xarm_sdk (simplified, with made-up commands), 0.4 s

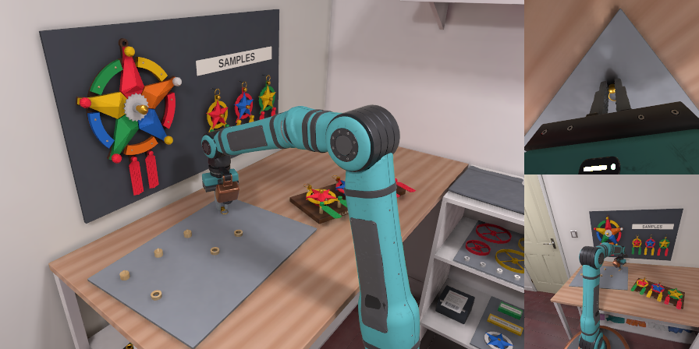R 672 -297 23, 0 0 -100, -72 -70 0, 13. Camera 85 719 708, 36 -82 -44, -92 -39 -1
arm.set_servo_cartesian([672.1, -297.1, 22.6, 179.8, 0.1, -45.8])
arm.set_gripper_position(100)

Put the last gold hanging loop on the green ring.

arm.set_servo_cartesian([651.9, -315.8, 81.3, 179.8, 0.1, -48.3])
arm.set_gripper_position(0)
